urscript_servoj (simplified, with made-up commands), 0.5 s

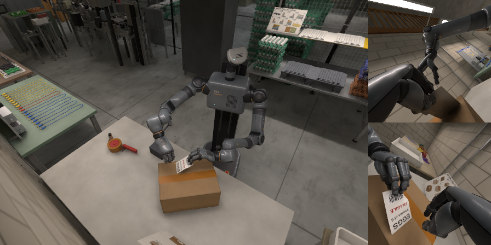R joints 55 43 -20 84 75 -78 -17, 699 -173 278, 10 12 -99, 63 76 15, 8, tips 16 34 124, 25 59 124, 6 59 125, -14 59 121. L joints 29 14 -19 100 78 -37 -46, 641 -73 243, 43 -73 -53, -21 49 -85, 0, tips 17 -41 122, 24 -52 124, 6 -51 124, -12 -44 119. Torso joints 618. Base. Camera 1256 174 1154, -67 -30 -68, -38 93 -4
right: servoj([0.9604, 0.7484, -0.3469, 1.4718, 1.3011, -1.3590, -0.3004])
right: rq_move(233)
right: set_thumb([0.016, 0.034, 0.124])
right: set_index([0.025, 0.059, 0.124])
right: set_middle([0.006, 0.059, 0.125])
right: set_ring([-0.014, 0.059, 0.121])
left: servoj([0.5132, 0.2466, -0.3260, 1.7528, 1.3645, -0.6429, -0.7999])
left: rq_move(255)
left: set_thumb([0.017, -0.041, 0.122])
left: set_index([0.024, -0.052, 0.124])
left: set_middle([0.006, -0.051, 0.124])
left: set_ring([-0.012, -0.044, 0.119])
set_torso([0.618])
set_base([0.000, 0.000, 0.0000])

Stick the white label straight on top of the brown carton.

right: servoj([0.8389, 0.7166, -0.3903, 1.6028, 1.2192, -1.2797, -0.2315])
right: rq_move(231)
right: set_index([0.024, 0.059, 0.124])
left: servoj([0.4648, 0.2859, -0.3367, 1.7759, 1.3523, -0.6709, -0.7924])
left: set_thumb([0.021, -0.060, 0.114])
left: set_index([0.023, -0.037, 0.117])
left: set_middle([0.006, -0.040, 0.117])
set_base([0.000, 0.000, 0.0001])
